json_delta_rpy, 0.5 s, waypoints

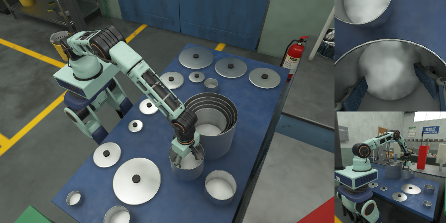R 645 -125 97, 1 -1 -100, -21 -98 0, 94. Base. Camera 866 -507 971, -39 51 -77, 85 51 -9

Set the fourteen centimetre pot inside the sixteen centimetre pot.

{"arm": {"position": {"x": -0.6, "y": 1.0, "z": 124.3}, "rotation": {"roll": -0.1, "pitch": 0.2, "yaw": 0.5}, "grip": 0.72}, "base": {"forward": -0.3, "left": 0.2, "turn_left": 0.0}}
